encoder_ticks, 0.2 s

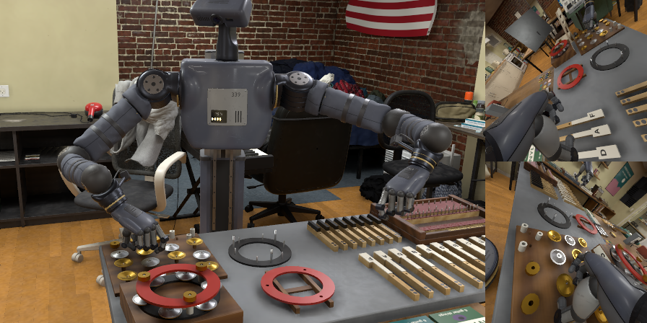R joints 25 47 -28 99 81 -71 -43, 487 -223 17, -3 7 -100, 38 92 5, 33, tips 16 14 108, 15 80 110, 6 44 73, -10 41 64, -22 41 58. L joints 57 64 -51 79 104 -73 -54, 559 384 131, 0 0 -100, -50 87 0, 32, tips 16 -14 108, 16 -79 109, 6 -44 74, -10 -41 66, -21 -39 60. Torso joints 673. Base. Camera 1655 -98 584, -96 9 -27, 9 100 3
2328,2578,1732,3176,2969,1238,1554,33,16,14,108,15,80,110,6,44,73,-10,41,64,-22,41,58,2700,2774,1471,2946,3228,1220,1439,32,16,-14,108,16,-79,109,6,-44,74,-10,-41,66,-21,-39,60,673,0,0,2048

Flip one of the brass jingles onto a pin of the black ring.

2332,2583,1736,3184,2974,1232,1562,33,16,14,109,16,80,110,6,44,74,-10,41,65,-22,41,58,2700,2774,1471,2946,3228,1220,1439,32,15,-14,108,15,-79,108,6,-44,75,-10,-41,67,-21,-39,60,673,0,0,2048
